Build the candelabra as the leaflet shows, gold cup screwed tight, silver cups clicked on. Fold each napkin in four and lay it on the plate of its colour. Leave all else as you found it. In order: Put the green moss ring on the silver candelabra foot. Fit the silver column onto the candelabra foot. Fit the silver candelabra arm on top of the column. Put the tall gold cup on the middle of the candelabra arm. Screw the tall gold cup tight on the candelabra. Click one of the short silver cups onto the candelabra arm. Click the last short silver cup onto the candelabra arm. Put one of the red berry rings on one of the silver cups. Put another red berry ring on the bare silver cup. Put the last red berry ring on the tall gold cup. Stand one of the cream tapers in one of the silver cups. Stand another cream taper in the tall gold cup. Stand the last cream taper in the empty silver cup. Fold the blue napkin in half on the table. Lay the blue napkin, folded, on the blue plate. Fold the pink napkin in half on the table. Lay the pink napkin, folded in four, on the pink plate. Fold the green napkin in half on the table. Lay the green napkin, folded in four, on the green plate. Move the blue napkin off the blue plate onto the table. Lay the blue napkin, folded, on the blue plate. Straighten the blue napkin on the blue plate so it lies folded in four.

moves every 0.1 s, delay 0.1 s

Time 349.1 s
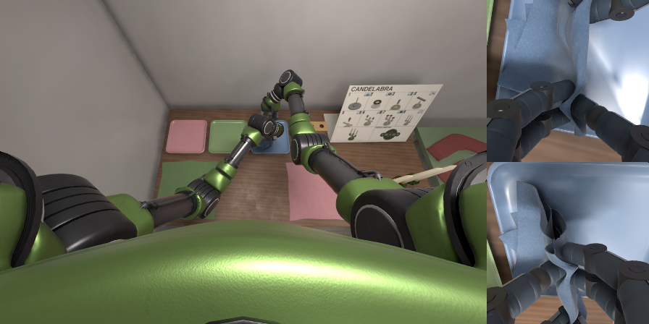C568 R531699385500598479599503513000t500492644i512503645m488504647e553630314 L532699364496596526599501513000t500509644i512497647m488498646e466647276 E500569

R517512500499500498500 L518513497
R516513500 L517514497
R516513500500500499500 L516515497
R515513500 L516515497
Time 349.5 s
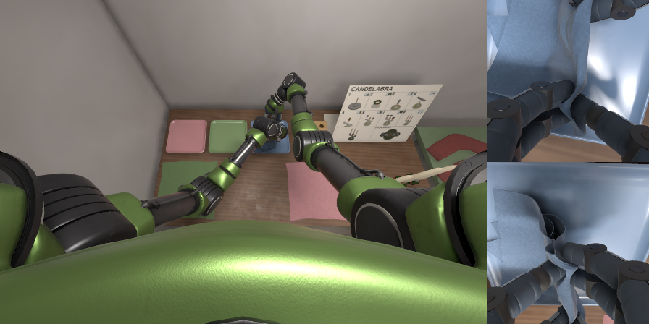C568 R537703386502597478599501513000t500492644i512503645m488504647e555628316 L537703364498597525599499514000t500509644i512497647m488498646e468646278 E500569

R515514500 L516515497
R515513500 L516515497
R514512500 L515514497
R512511500 L513512497
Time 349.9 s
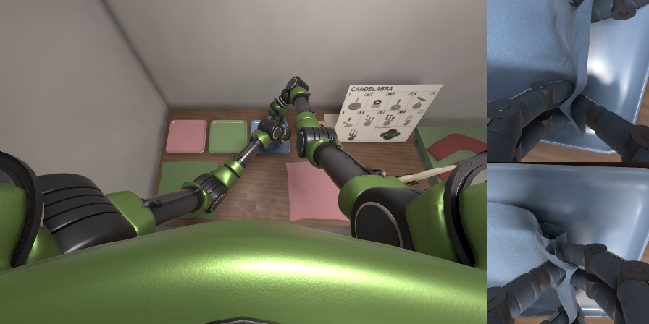C568 R542708386502597478599501514000t500492644i512503645m488504647e557626318 L542708364498597525599499514000t500509644i512497647m488498646e471645280 E500569

R509508499 L510510497
R506505500 L507507497
hold
L502502497
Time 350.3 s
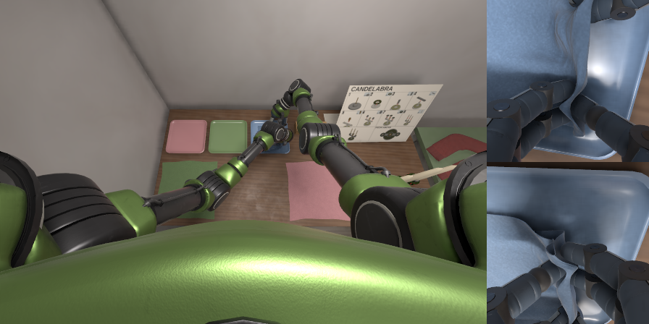C568 R545711386502597478599501514000t500492644i512503645m488504647e558624320 L546711364498597525599499514000t500509644i512497647m488498646e474643282 E500569

hold
hold
L500500497
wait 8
R500498499i500478487 L501500497m500522486
R501498499t500522487i500486491m500482489 L502500497t500479488i500517490m500514491
R503498499t500503497i500503499m500501497 L504500497t500497497i500498497m500496498
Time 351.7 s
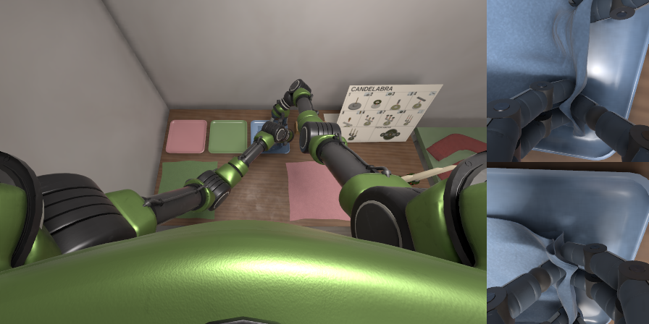C568 R546712386502597478599501514000t500492644i512503645m488504647e559623321 L546711364498597525599498514000t500509644i512497647m488498646e474643282 E500569

R504498499t500487501i500517501m500516499 L505501497t500512501i500483500m500482501
R505499499t500483502i500520502m500519500 L506501497t500516502i500481500m500480501
R506499498t500482503i500520502m500519501 L506500498t500517503i500480501m500481502
R506499498t500492501i500509501m500509501 L507499499t500508501i500490500m500491500
